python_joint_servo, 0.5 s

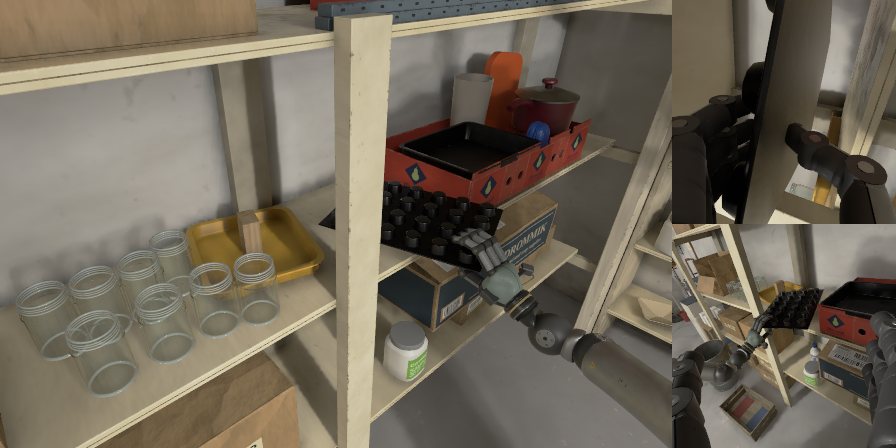R joints 45 45 -18 114 -65 31 165, 484 -59 1352, -1 99 -17, 99 -1 -13, 126, tips 0 -75 145, 23 74 147, 0 74 147, -23 74 147. L joints -35 11 3 106 54 24 23, 366 523 1055, 68 64 34, 25 24 -94, 18, tips 0 8 142, 23 -27 148, 0 -27 147, -23 -27 147. Torso joints 877. Camera -403 717 1568, 85 8 -52, 8 -100 -1
right.servo_j([0.789, 0.786, -0.317, 1.996, -1.131, 0.544, 2.876])
right.gripper.move(0.126)
right.move_thumb(0.000, -0.075, 0.145)
right.move_index(0.023, 0.074, 0.147)
right.move_middle(0.000, 0.074, 0.147)
right.move_ring(-0.023, 0.074, 0.147)
left.servo_j([-0.609, 0.200, 0.052, 1.853, 0.950, 0.410, 0.403])
left.gripper.move(0.018)
left.move_thumb(0.000, 0.008, 0.142)
left.move_index(0.023, -0.027, 0.148)
left.move_middle(0.000, -0.027, 0.147)
left.move_ring(-0.023, -0.027, 0.147)
torso.move(0.877)

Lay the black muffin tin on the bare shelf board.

right.servo_j([0.789, 0.787, -0.317, 1.995, -1.132, 0.545, 2.875])
left.servo_j([-0.686, 0.435, 0.184, 1.720, 0.752, 0.512, 0.726])
left.gripper.move(0.003)
left.move_thumb(0.000, -0.013, 0.132)
left.move_index(0.023, -0.006, 0.140)
left.move_middle(0.000, -0.008, 0.140)
left.move_ring(-0.023, -0.007, 0.141)
